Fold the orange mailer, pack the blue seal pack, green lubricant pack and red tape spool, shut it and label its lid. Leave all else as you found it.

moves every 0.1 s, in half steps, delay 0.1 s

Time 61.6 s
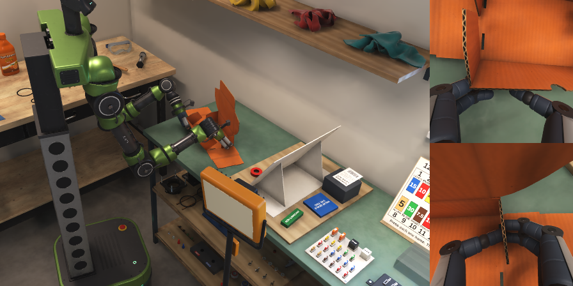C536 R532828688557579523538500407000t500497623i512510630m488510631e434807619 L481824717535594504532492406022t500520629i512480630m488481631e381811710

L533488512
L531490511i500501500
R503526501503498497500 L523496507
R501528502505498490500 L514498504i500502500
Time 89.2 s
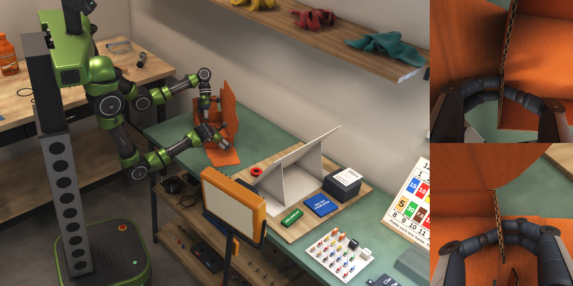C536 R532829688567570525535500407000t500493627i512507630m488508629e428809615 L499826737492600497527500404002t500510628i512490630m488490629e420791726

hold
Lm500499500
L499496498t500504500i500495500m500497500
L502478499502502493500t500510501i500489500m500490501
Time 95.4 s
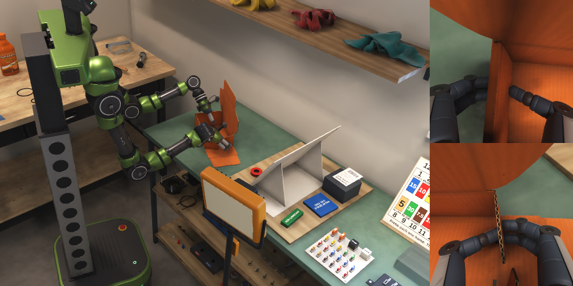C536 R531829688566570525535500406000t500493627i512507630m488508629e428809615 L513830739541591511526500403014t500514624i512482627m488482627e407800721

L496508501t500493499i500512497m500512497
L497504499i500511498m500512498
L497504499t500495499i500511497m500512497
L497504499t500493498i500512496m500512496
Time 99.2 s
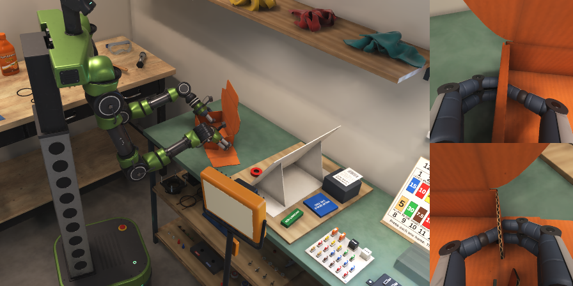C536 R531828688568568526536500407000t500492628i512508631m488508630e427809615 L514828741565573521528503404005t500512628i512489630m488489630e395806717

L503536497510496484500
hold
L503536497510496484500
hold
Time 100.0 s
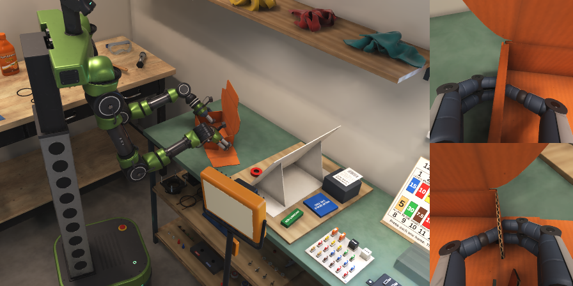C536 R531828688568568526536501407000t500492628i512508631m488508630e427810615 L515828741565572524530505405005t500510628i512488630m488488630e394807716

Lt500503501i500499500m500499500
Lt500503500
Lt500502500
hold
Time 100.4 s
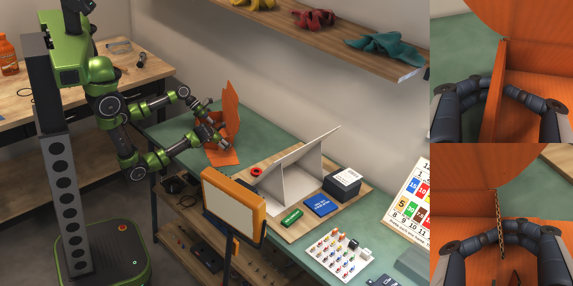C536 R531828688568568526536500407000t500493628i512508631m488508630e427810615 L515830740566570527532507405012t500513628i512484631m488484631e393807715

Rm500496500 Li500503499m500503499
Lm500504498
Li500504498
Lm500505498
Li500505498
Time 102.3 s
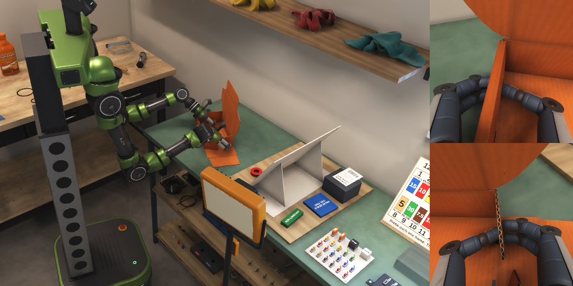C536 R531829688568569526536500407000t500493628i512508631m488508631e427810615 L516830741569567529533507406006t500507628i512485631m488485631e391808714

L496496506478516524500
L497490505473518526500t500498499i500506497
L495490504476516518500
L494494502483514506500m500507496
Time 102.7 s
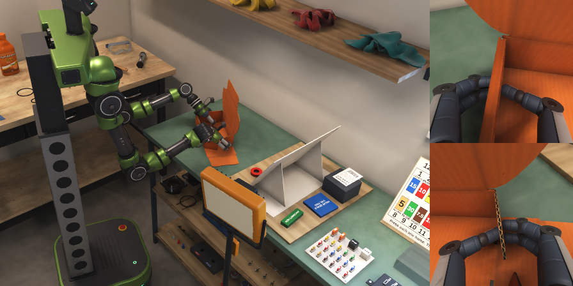C536 R531829688568569526536500407000t500493628i512508631m488508631e427810615 L515829741561577518527501404006t500507628i512484632m488483632e398805718

L496506501491512492500
L497516499498508486500
L497524499501504483500t500498499m500506496
L497530499503504482500
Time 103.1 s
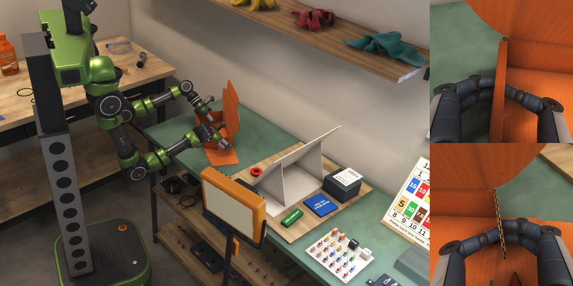C536 R531828688568568526536500407000t500493628i512508631m488509631e427810615 L515829741563576514524498403006t500507628i512484631m488484631e398805719

L496532499t500497498m500505497
hold
Rm500495497
hold
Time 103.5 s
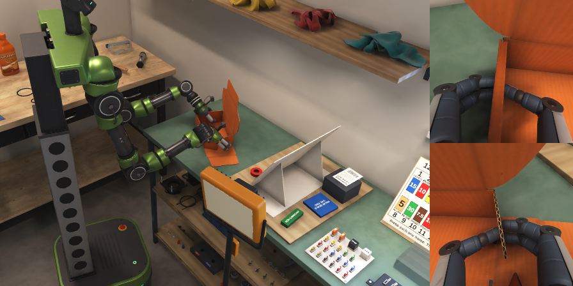C536 R531828688568568526536500407000t500493628i512508631m488509631e427810615 L515829741563576515524499403005t500507628i512485631m488484631e398805719

L497532499
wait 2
R503506501499500504500 L497518499496506495500
R503504501498500513500 L497504499496508506500
R503504501496500520500i500497499 L497500499492510509500
R502504499494500521500t500504498 L497498499492510507500
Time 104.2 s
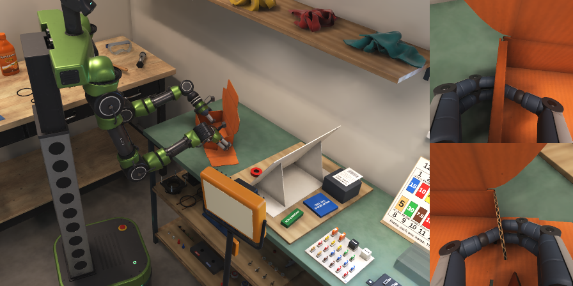C536 R531829688565571526536501407000t500493628i512508630m488509630e429809616 L515829741560579513523499403005t500507628i512485631m488484631e400804720

R499502498497500516500 L497498499492508501500t500498499i500504498m500504498
L497500499494506494500i500504499
R499504496 L497506499499504484500
L497514499503502476500
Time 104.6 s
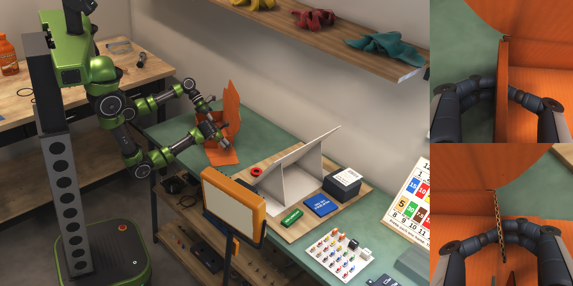C536 R531829688559577524535502407000t500493628i512508631m488509631e431808617 L515829741560580507519494402005t500508628i512485630m488485631e400803721

L497524497505500475500
L497532497506500481500
L497536497508496485500
L497536497513492487500
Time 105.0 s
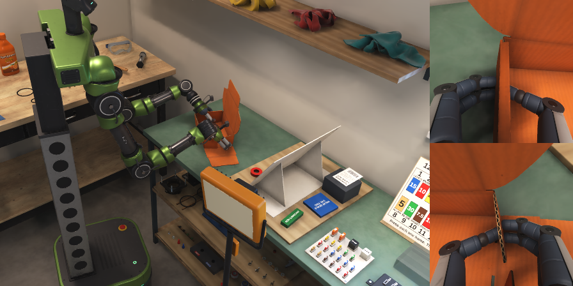C536 R531829688559577524535502407000t500493628i512508631m488509631e432808617 L515829741566575508518494402006t500508628i512485631m488485630e398804720

L497536497515490487500
L499536496515490487500
L498534494512490486500
hold
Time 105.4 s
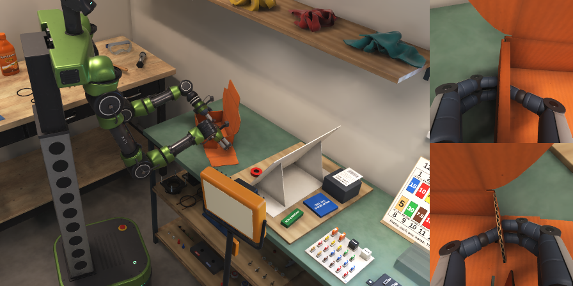C536 R531829688559577524535502407000t500493628i512508631m488509631e432808617 L515829742564575512520499402006t500510629i512487630m488487630e398805719

hold
hold
L500522494506494492500
L500510494503496501500
L500506494503496501500
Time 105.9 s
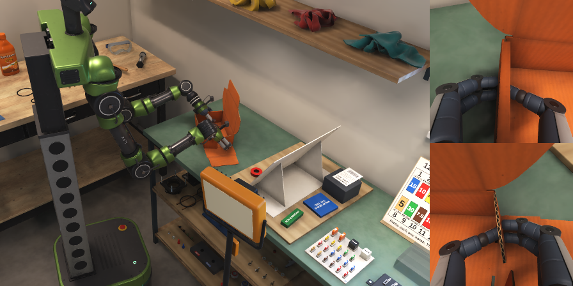C536 R531829688559577524535502407000t500493628i512508631m488509631e432808617 L515829742563576512520499402006t500510629i512487630m488487629e399804720

L500506494
L501512496505496490500
L499522496505496484500i500503498
L499528496506496481500
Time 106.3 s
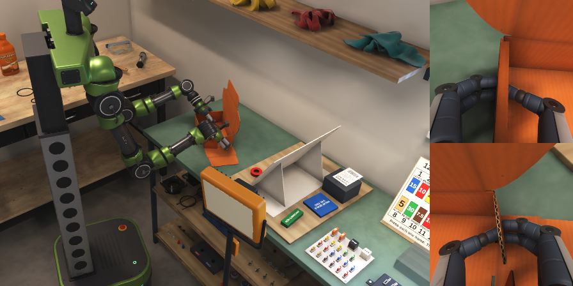C536 R531829688559577524535502407000t500493628i512508631m488509631e431808617 L515829741563577512521498402005t500509629i512486630m488486630e398805719

L497534497509496482500
L499536496510494484500
L499536496510494486500
L498536494510494484500
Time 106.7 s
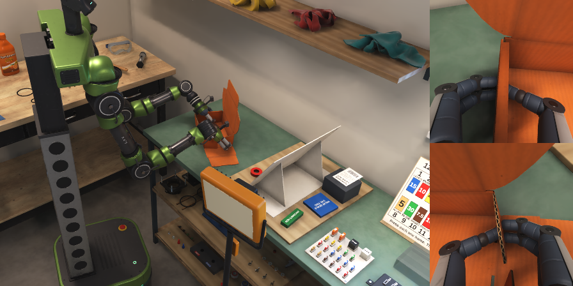C536 R531829688559577524535502407000t500493628i512508631m488509631e432808617 L515829742564575514522499402006t500509629i512487630m488486630e398805719

hold
hold
Ri500498499m500494496
hold
hold
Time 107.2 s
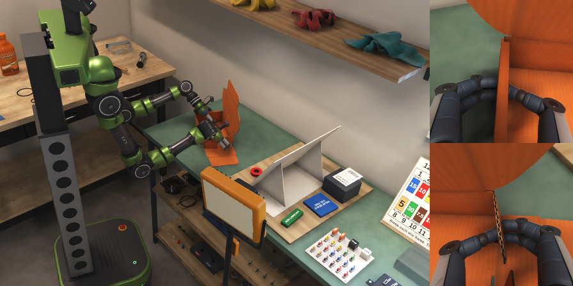C536 R531829688559577524536502407000t500493628i512508631m488509631e432808617 L515829742564576515522500402006t500510629i512487630m488487629e398805719

R499502509496516506500 L501520496506496487500t500495497
R497502518492528509500t500503498m500495497 L501506497506496492500t500496498i500502499
R497500518494528508500t500501500i500499500m500498499 L501498497t500499499i500501500m500501500
Rt500499500i500501500m500501500 L501494497505496490500t500501500i500499500m500499500
R497500499499506504500t500498500i500502500m500503500 L502492499t500502500i500498500m500498500
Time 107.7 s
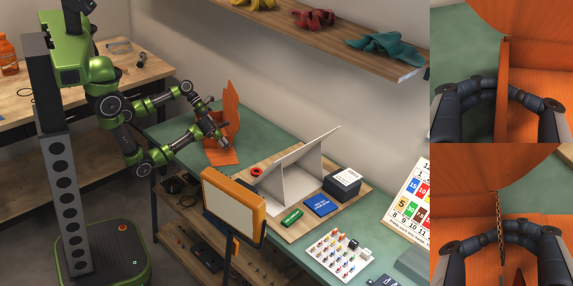C536 R531829690559580515524501403000t500492628i512509631m488509631e432808620 L515829742563576515522501402006t500510629i512486630m488487630e398805719

R494498487501500508500t500497500i500503500m500504500 L502490499506496494500t500503500i500497500m500496500
R490496482501498515500t500496500i500504500m500505500 L499492498504494507500t500504500i500495500m500495500
R486492482500496521500t500488501i500511500m500511500 L497494497501494523500t500516500i500488500m500488500
R482492483500496525500t500487501i500511500m500510500 L495496497498494534500i500491500m500491500
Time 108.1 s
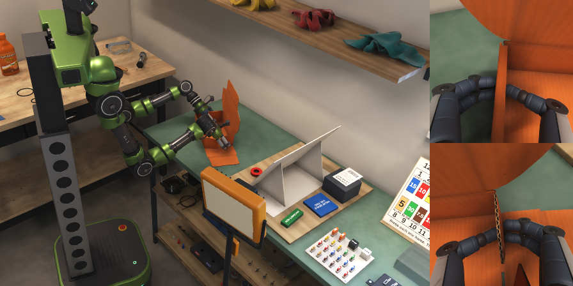C536 R530829688554583515523502403007t500488628i512513631m488514631e433807619 L515828742562576517524502403015t500514629i512482630m488482630e399805718

R480494483499496530500 L493498498497496541500t500510500m500494501
R479494481498498532500 L490502495497496543500
R477496480497498535500 L489504493497496543500
R473496481497498537500m500501500 L487506492497498541500
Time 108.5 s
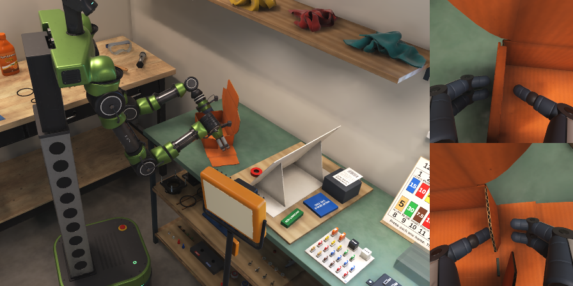C536 R526828686540590515525505403028t500477629i512522631m488522631e437806620 L514829741544588517525506403035t500527629i512475630m488474631e407800720

R467496483498498539500 L487506492498498539500
R462496485495498537500 L489512491500498532500
R456496487493500538500 L492516490501498523500
R453496490493500536500 L495518491
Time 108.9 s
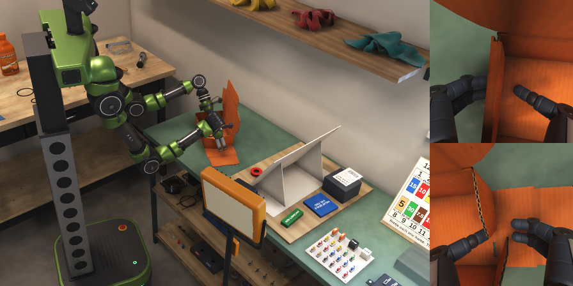C536 R521828683520597514524508403029t500476629i512523631m488523631e442804621 L512830740525595517525510404036t500527630i512474630m488474631e414796721

R451496499493500532500 L496516495
R460496519495500523500 L495516497
R469498540497500511500 L495514497501500502500t500503502
R479498557499500504500
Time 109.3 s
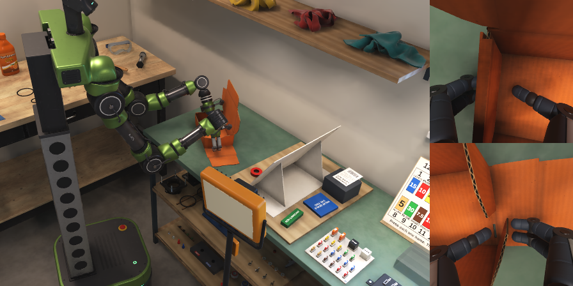C536 R513827684504599510523509403029t500476629i512523631m488523631e443803623 L512831739522596517525511404033t500524627i512474630m488474631e415795721

R481498565503500501500 Lt500505503
R481498563504500501500 Lt500506504
R475498559507500502500
R473498547507500502500 Lt500507504
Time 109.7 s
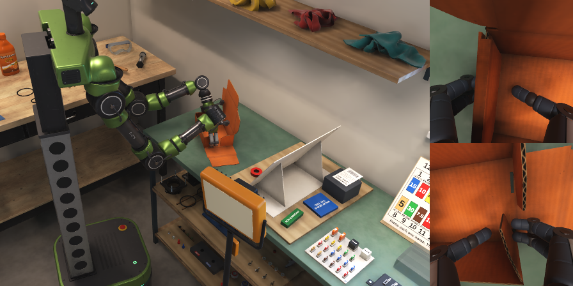C536 R510827694503599511522510403029t500476629i512523631m488524631e444802627 L512831739521596517525511404033t500524627i512474630m488474631e415795721

R472498536507500502500 Lt500508505
R480498523m500499500
R489496512 Lt500509505
R508478504502500499500m500498499 Lt500509505
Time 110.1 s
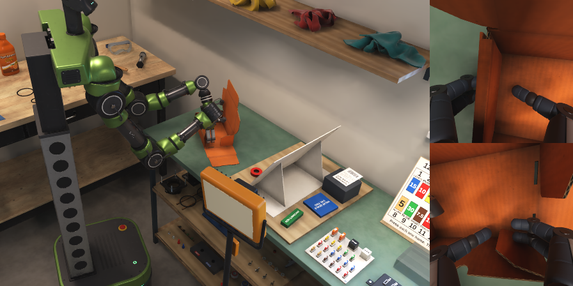C536 R506827700502599514523513403030t500476629i512523631m488524631e442802628 L512831739521596517525511404033t500525628i512474630m488474631e415795721

R521456500 Lt500509505
R534430493 Lt500510505
R537414484t500503501i500496500m500496500
R535412453t500502500i500498499m500499500 Lt500510505
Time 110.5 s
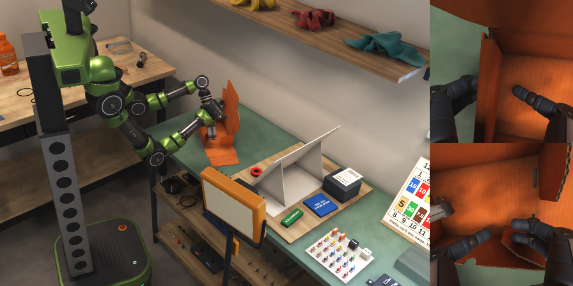C536 R510820700502599515522514404029t500476629i512523631m488522630e447799630 L512831739521596517525511404034t500525629i512474630m488474631e415795721

R529420421t500504498i500496498m500497499 Lt500511505
R527440390503500501500t500506497i500495498m500496499
R529458375m500496499 L495516497t500511505
R531484370t500499501i500501501m500500501 Lt500512505
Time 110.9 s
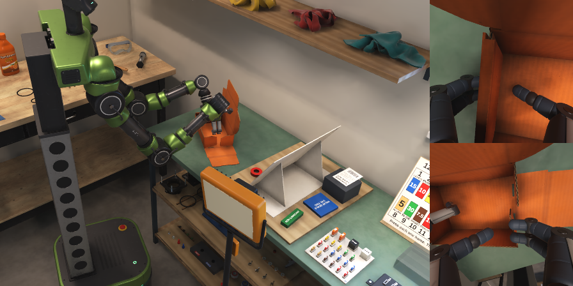C536 R515807687502599516522515404019t500482627i512518629m488518630e452798625 L512831739521596516525511404034t500526629i512474630m488474631e415795721

R533504369t500497502
R535530375501500502500t500497502
R538550383503500501500
R538574397 Lt500513504
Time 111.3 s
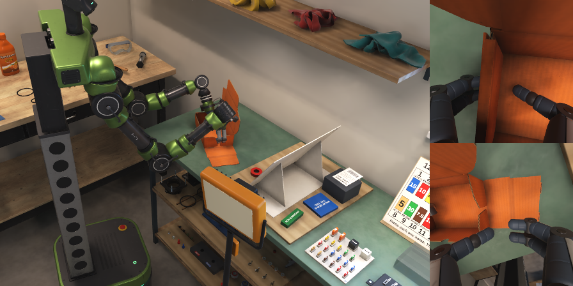C536 R520808666501599517523516404021t500480629i512519630m488519630e452800616 L512831739521596516525511404034t500526629i512474630m488474631e415795721

R538590416
R531590441
R522578465500500500500 Lt500513505
R513550483
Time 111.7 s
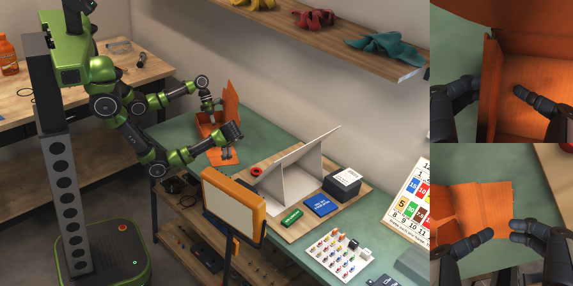C536 R526822653501598518522517404022t500480629i512519630m488519631e451801611 L512831740521596516525511404035t500527629i512474630m488474631e415795721

hold
R501508497
hold
Lt500513505
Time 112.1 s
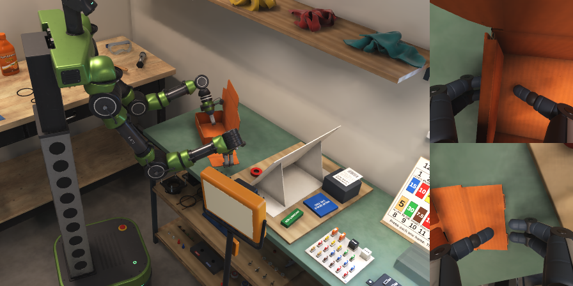C536 R528827652501598518523517404022t500480629i512519630m488519631e450802611 L512831740521596516525511404035t500527629i512474630m488474631e415795721

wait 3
R502500499 Lt500514505
hold
hold
R500500500
hold
hold
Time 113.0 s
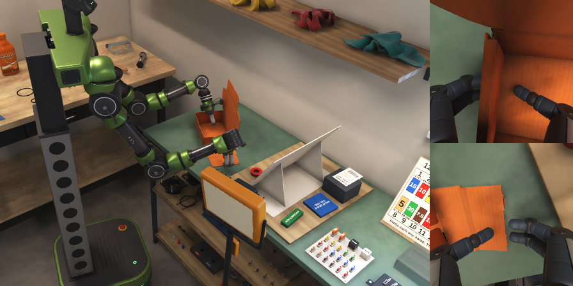C536 R528827652501598518522517404022t500480629i512519630m488519631e450802611 L512831740521596516525511404035t500527629i512474630m488474631e415795721

R501516502500498500500
R501532504
R502540506
R500534506
R498520507
